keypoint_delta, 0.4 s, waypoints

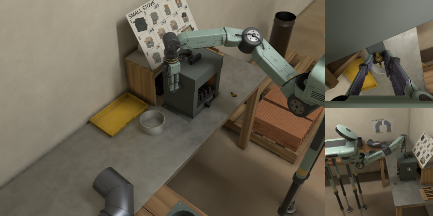R 9 1033 1205, 0 100 0, 45 0 -89, 30. Base. Camera 1266, -3 71 71, 100 4 0

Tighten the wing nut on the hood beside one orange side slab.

R501476500471500486528500512 B500500500
